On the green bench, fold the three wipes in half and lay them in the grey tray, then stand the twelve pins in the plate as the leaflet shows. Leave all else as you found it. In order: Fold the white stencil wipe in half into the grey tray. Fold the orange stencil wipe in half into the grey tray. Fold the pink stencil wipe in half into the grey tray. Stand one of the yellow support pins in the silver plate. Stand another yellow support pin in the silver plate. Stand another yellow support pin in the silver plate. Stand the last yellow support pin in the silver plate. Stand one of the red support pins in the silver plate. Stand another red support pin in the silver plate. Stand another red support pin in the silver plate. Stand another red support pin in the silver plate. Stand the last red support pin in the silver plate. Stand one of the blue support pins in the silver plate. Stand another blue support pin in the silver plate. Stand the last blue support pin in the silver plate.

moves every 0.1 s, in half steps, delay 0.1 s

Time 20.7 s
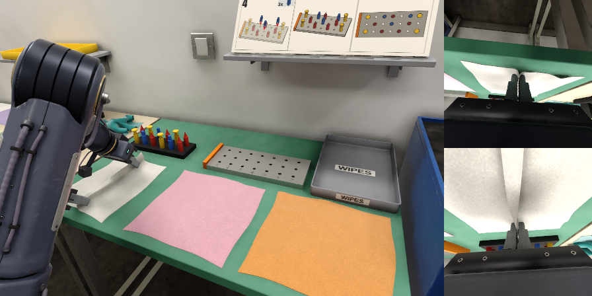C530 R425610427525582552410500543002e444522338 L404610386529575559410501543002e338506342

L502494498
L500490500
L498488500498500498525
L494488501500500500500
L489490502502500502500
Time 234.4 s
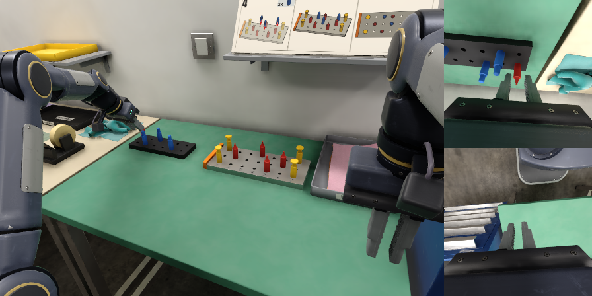C530 R542572306500600500410500544013e517511231 L420598465525582551410500543024e411526360

L510522512
L506516510
L503510507
L501506504
L500502500
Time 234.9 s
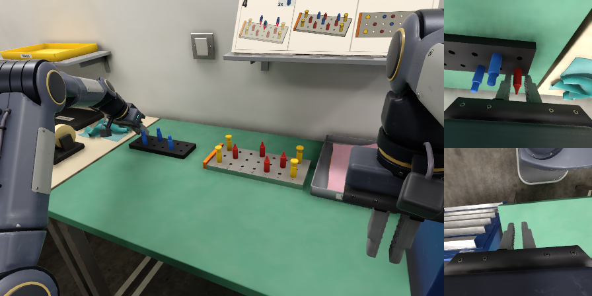C530 R542572306500600500410500544013e517511231 L422604469525582552410500543024e413530365

hold
L500498498
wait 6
L500498498500500500476
hold
hold
hold
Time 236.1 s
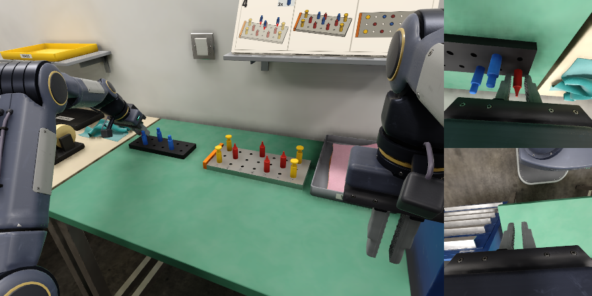C530 R542572306500600500410500544013e517511231 L422605469525582552410500543024e413531365

hold
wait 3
L500496498
L500494498
L500492498
L498490498
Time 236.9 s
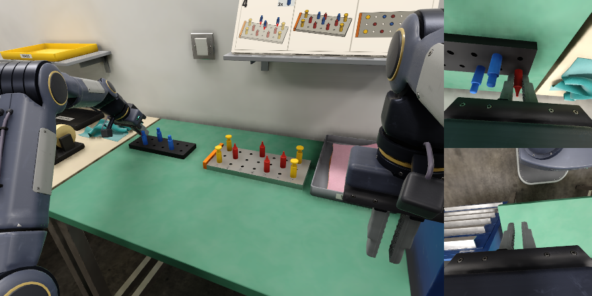C530 R542572306500600500410500544013e517511231 L422605469525582552410500543014e413531365

L498484498
L500480498
L500476498
L500472498
L500466498
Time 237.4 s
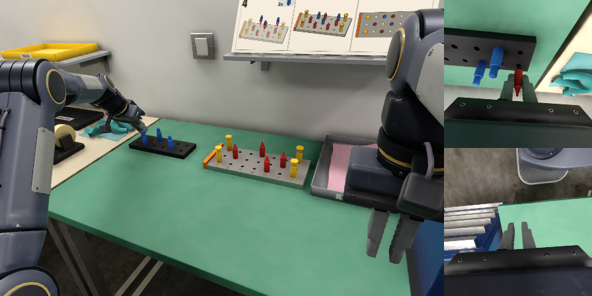C530 R542572306500600500410500544013e517511231 L422601469525582552410500543014e413529364

L503462497
L505458495
L505458495
L505466495
L508474493
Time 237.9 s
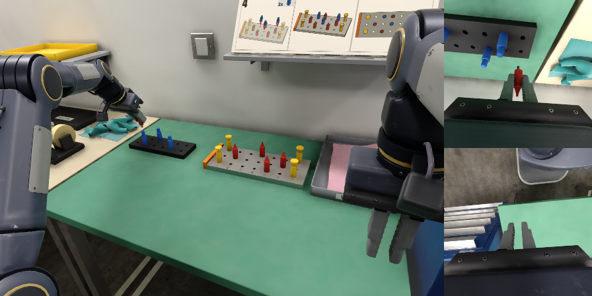C530 R542572306500600500410500544013e517511231 L423591469525582552410500543014e414527362

L512486490
L517494485
L527498481
L534498475
L544498468
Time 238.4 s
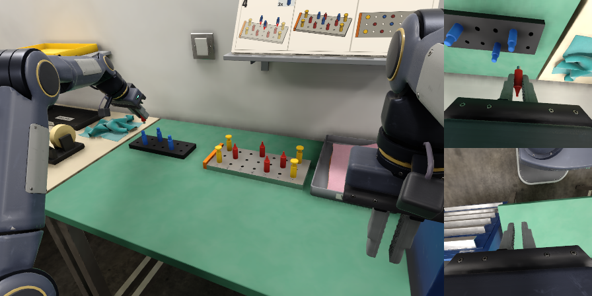C530 R542572306500600500410500544013e517511231 L427587466525582552410500543014e415524359

L550498466
L557498461
L565498457
L569498454
L572500452e532484466
